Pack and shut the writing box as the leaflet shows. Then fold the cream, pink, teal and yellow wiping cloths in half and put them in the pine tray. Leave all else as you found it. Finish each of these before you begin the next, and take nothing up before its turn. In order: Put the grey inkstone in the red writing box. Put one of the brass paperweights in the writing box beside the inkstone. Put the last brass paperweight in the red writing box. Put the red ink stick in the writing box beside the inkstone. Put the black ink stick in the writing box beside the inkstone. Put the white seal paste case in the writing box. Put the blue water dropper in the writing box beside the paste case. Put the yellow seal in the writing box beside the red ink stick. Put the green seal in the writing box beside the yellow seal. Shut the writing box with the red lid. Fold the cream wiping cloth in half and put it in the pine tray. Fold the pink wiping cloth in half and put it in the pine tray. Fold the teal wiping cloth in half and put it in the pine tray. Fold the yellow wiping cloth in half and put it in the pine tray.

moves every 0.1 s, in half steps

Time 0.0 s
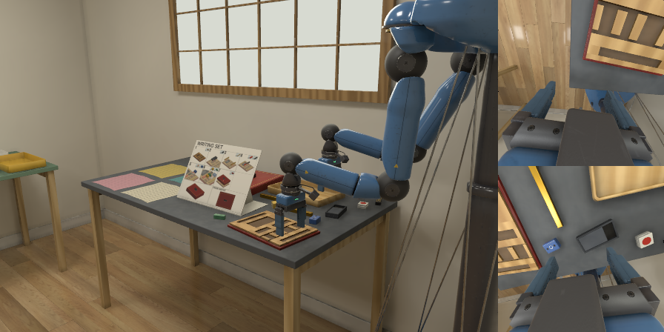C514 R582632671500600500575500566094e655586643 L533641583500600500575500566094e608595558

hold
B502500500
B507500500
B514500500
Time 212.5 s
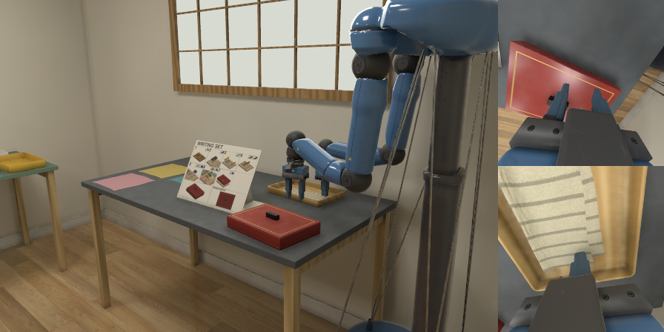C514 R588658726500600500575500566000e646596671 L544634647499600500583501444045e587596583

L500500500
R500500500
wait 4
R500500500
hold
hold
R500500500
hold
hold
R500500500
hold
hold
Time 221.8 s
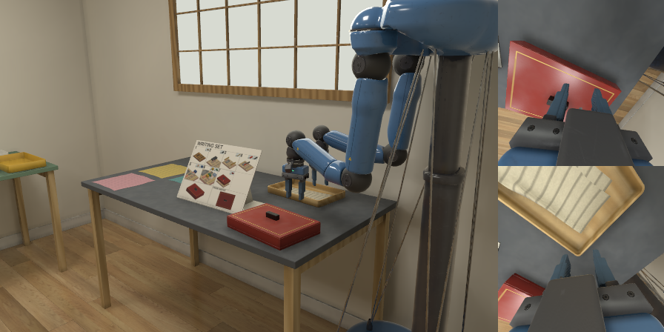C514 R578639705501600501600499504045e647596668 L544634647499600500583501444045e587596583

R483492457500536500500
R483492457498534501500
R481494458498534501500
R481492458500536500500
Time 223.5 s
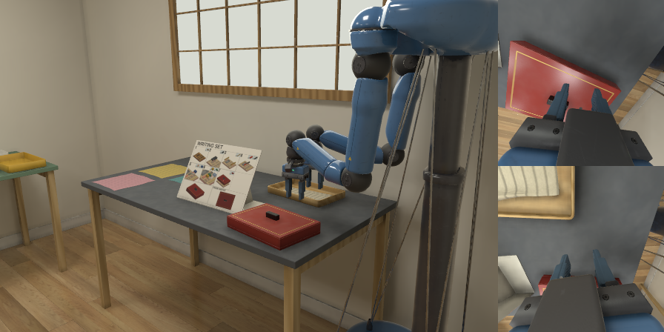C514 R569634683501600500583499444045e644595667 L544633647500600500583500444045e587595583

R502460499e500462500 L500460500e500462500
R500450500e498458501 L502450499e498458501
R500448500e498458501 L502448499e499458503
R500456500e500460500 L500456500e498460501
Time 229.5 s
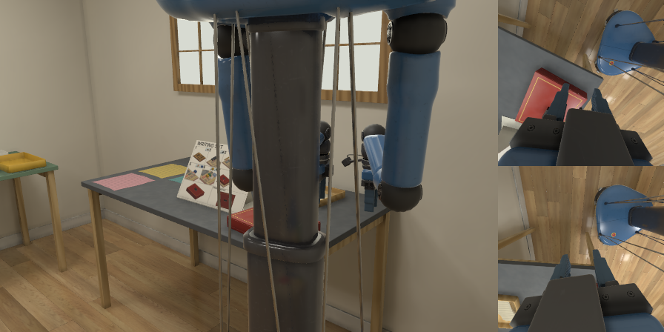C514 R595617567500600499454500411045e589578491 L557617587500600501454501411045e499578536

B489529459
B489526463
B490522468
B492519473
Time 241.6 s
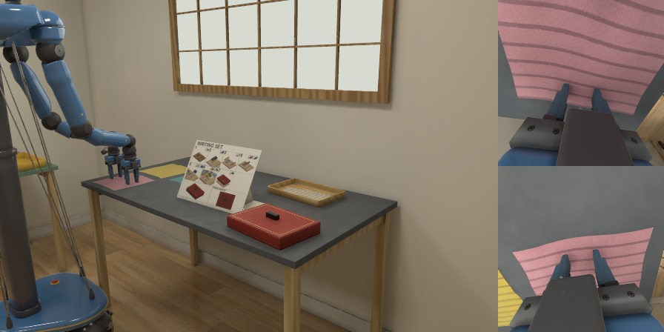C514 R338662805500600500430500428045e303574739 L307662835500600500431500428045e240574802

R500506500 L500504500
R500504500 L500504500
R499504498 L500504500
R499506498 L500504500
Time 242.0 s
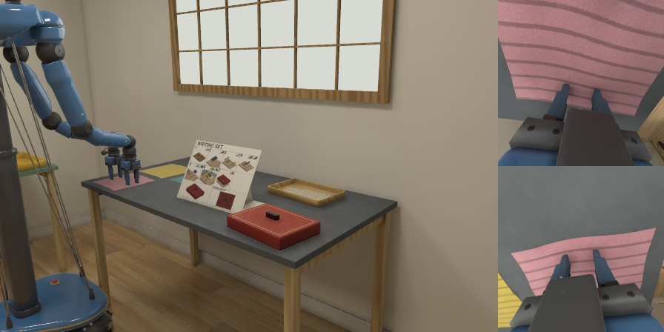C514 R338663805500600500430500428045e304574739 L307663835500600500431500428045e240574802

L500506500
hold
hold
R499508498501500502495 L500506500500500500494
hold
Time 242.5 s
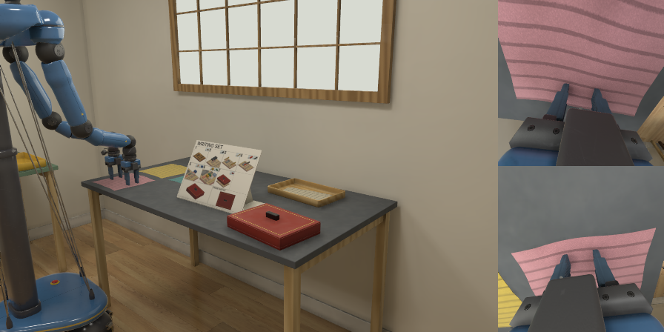C514 R338663805500600500431500428045e304574739 L307663835500600500431500428045e241574803

R499506498500500500500
hold
L500506500
hold
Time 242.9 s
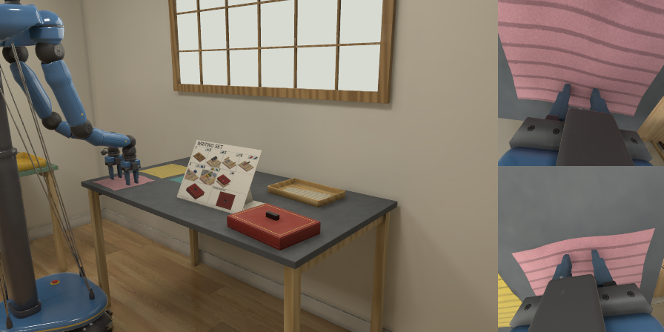C514 R338663805500600500431500428040e304574739 L307663835500600500430500428040e241574803

R502506499500500500494 L500506500500500500495
hold
R500508500
hold
R502506499500500500494 L500508500500500500494
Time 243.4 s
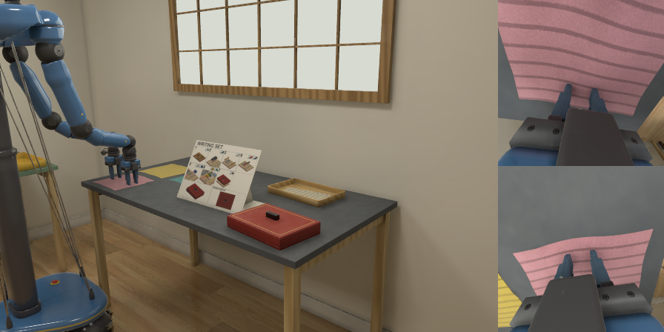C514 R338663804500600500431500428030e304574739 L307663835500600500430500428031e241574803

hold
hold
R500508500 L501506502
R500508500500500500495 L501506502500500500494
hold
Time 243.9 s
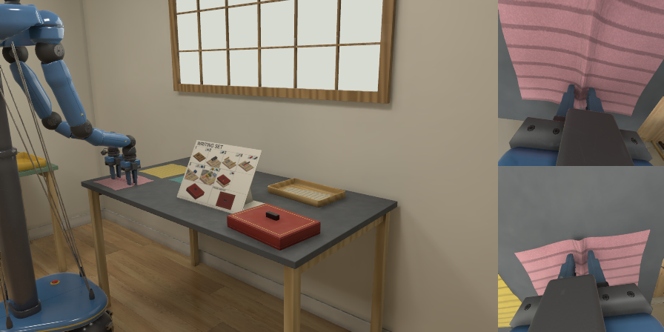C514 R338663804500600500431500428026e304574739 L307663835500600500430500428025e241574803

hold
L500508500
R503506500
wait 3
R502508499500500500494 L500506500500500500494
hold
R502506499
hold
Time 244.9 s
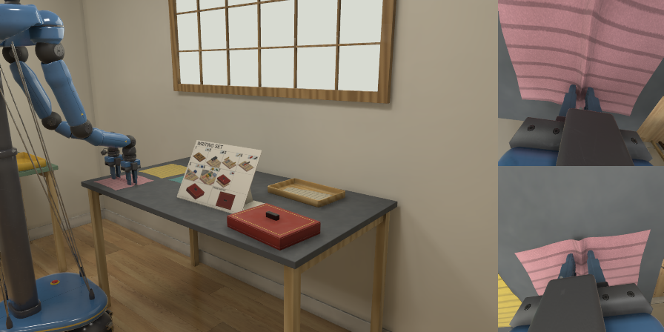C514 R338663804500600500431500428021e304574739 L307663835500600500430500428020e241574803

hold
hold
R500506500500500500494 L501506502500500500494
hold
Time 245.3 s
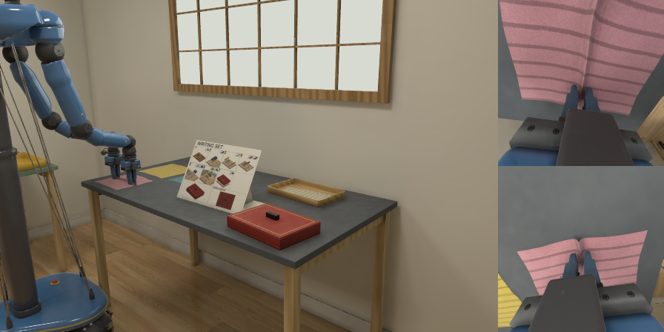C514 R338663804500600500431500428015e304574739 L307663835500600500430500428015e241574803

hold
hold
R501506502500500500495 L501506502500500500495
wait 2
R502506499
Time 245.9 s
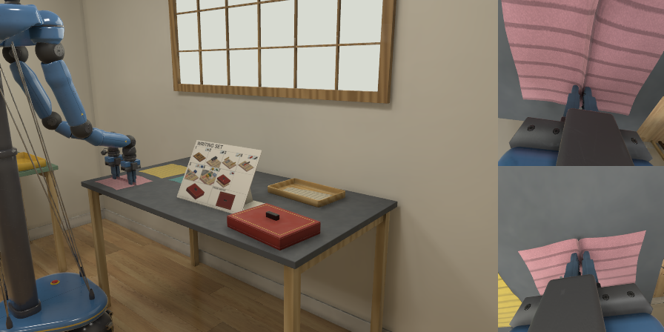C514 R338663804500600500431500428010e304574739 L307663835500600500430500428011e241574803

R502506499500500500497 L500506500500500500496
hold
hold
hold
R500506500500500500495 L498506501500500500495
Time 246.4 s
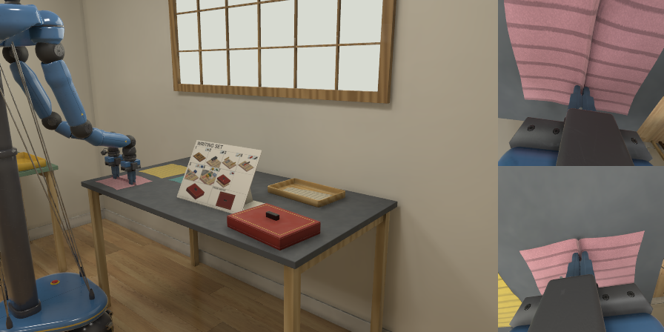C514 R338663804500600500431500428005e304574739 L307663835500600501430500428004e241574803

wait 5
L500508500
hold
hold
R500500500 L498502501
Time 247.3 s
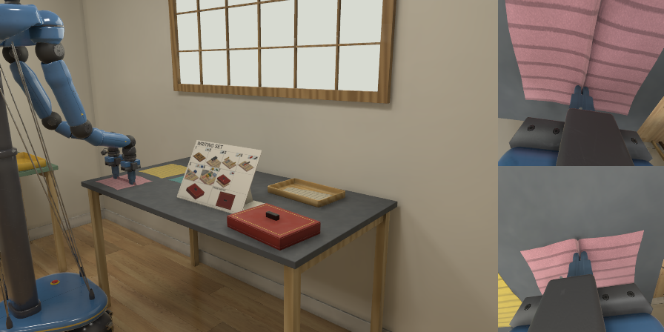C514 R338663804500600500431500428002e304574739 L307663835500600501430500428002e241574803

R502494499 L498494501497500500500
R502478499 L498478501
R500462500 L498462501
R499452498 L497452500
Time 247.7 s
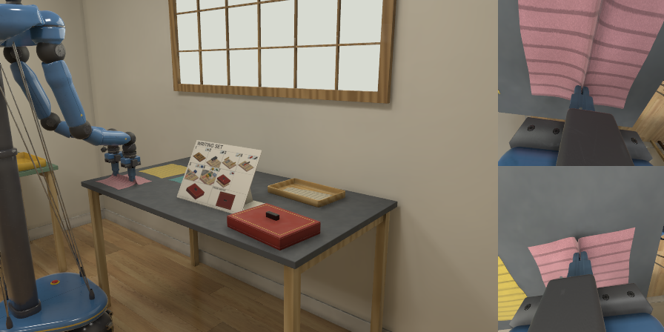C514 R338657805500600500431500428002e303575737 L307657835500600499430500428002e238575802

R499446498 L497446500
R502446499 L500446500
R503446500 L500448500
R502448499 L500446500
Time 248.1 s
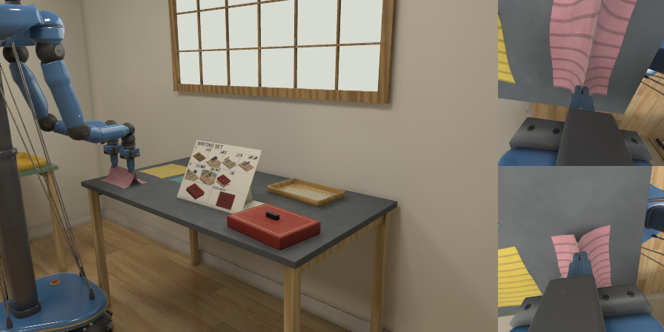C514 R338646805500600500431501428002e301576734 L307647835501600499430500428002e236575800

R499448498 L498446501
R496446495 L496448498
R492446493 L491448494
R486450488 L484450489
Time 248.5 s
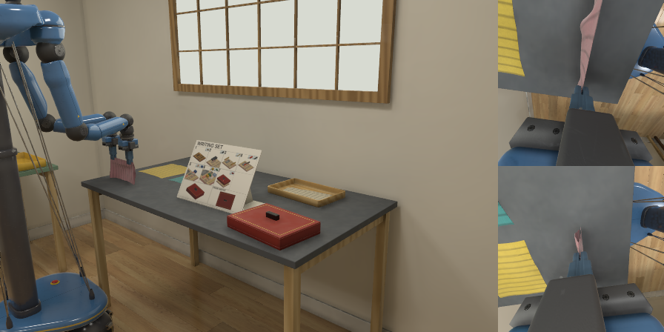C514 R338634804500600500431500428002e300576733 L306635834501600499430500428002e234576799

R480454483498500501500 L478454487
R472460479 L471460482
R468464477 L465464476
R465468474 L464466475
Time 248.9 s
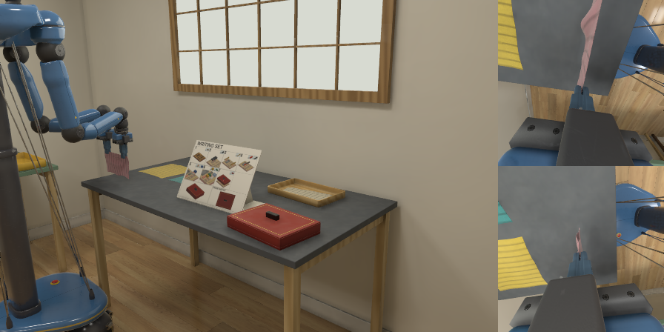C514 R331624799500600500431500428002e297577728 L299624829501600499430500428002e228577796

R465468474500502500500 L465468476
R469472476 L469472478
R474476479 L473476480
R482484486 L480484487
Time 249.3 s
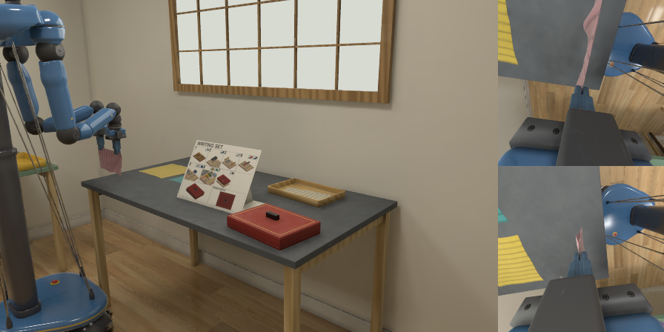C514 R324618794500600501430500429002e294578723 L293618825501600499430500428002e222578793

R488490491 L488492494
L495498496
L497500500
L498500501501502502500
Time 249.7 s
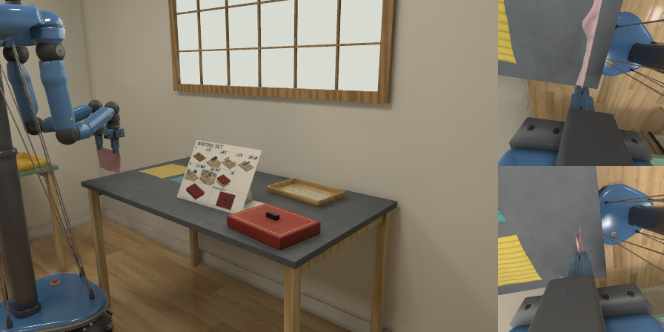C514 R323617793499600500430500429002e294578722 L292617824500600499430500428002e221578793

hold
L501500502500500500500
hold
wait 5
B500499500
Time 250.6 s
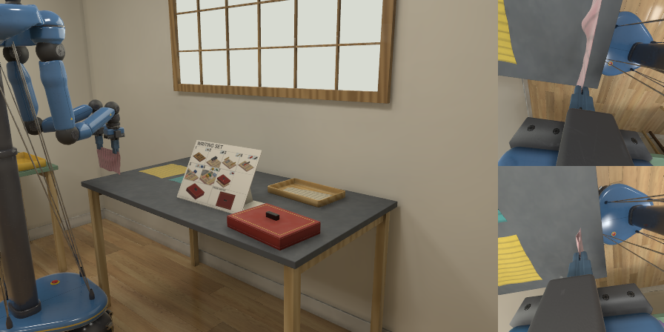C514 R323617793499600500430500429002e294578722 L292617824500600499430499429002e221578793

B500497500
B500494500
B500492500
B500489501
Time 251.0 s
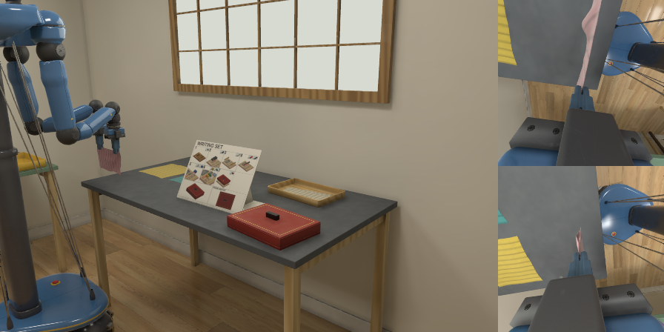C514 R324617792500600500430500429002e295578720 L293617823500600499430499429002e223578791

B499487501
B499484501
B500482501
B500480501
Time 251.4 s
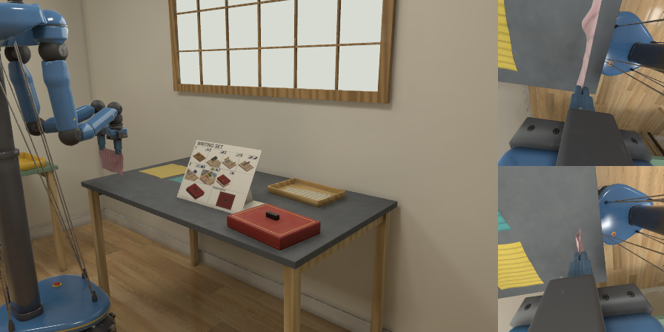C514 R329617787500600500430500428002e300578716 L298617818500600499430500428002e227578786

B499478501
B499475501
B500473501
B500471501
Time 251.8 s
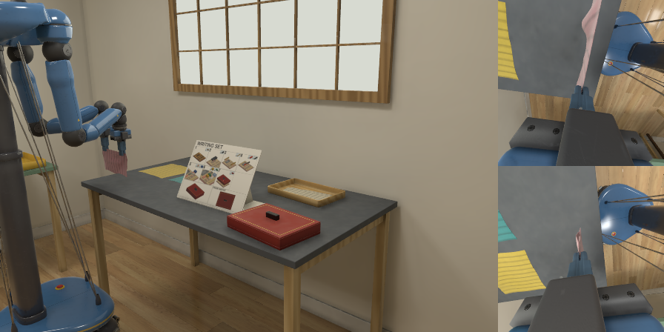C514 R337617780499600500430500428002e308578708 L305617810500600499431500428002e235578779

B499469501
B499466502
B499464502
B499463502
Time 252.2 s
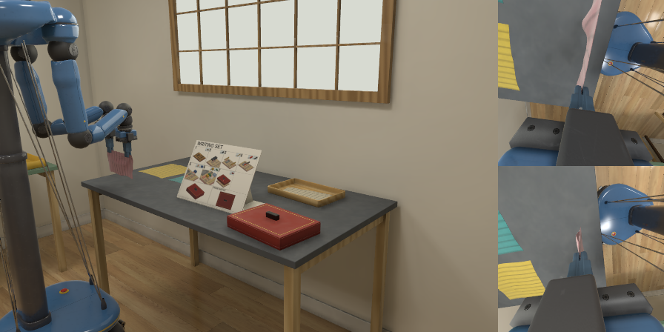C514 R347617770499600500431500428002e318578698 L315617800500600499431499428002e245578768

B499461501
B499459502
B499457502
B499455502
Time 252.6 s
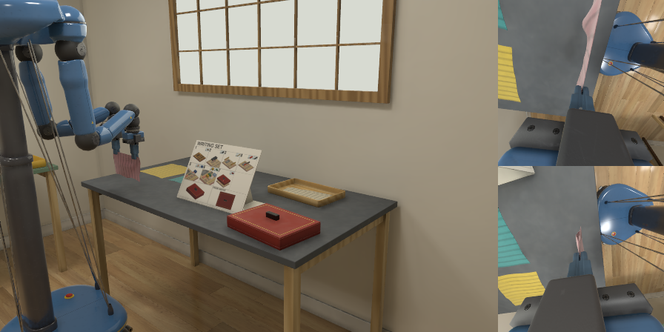C514 R359617757499600500431500427002e331578685 L327617788500600499431499427002e257578755

B499454502
B499452502
B499450502
B499449502
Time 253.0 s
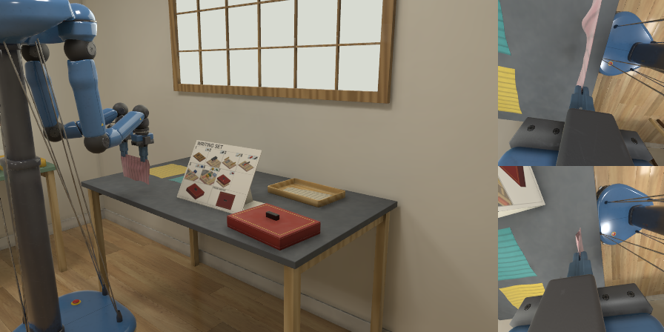C514 R374617743499600500432500427002e346578671 L342617773500600499432500427002e272578740

B499448503
B499447503
B498445502
B498444502
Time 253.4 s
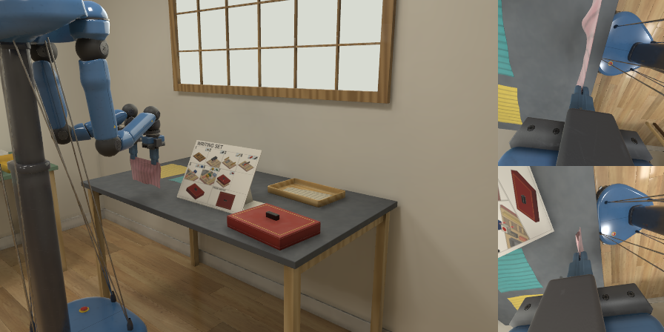C514 R391617727499600500432500427002e363578654 L358617757500600499432499426002e289578723

B499443503
B499442503
B499441503
B499440503
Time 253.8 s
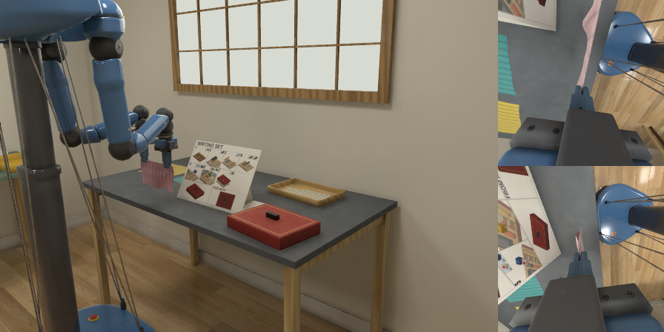C514 R409617710499600500433500426002e382578637 L376617739500600499433500426002e307578705

B499439502
B498439502
B498438503
B499437503
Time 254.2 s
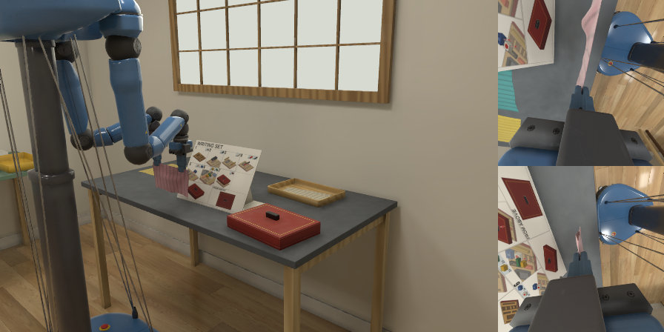C514 R428617692499600500433500425002e402578619 L395617721500600499434499425002e326578686

B499437503
B499437503
L501502502 B498437503
B498437503
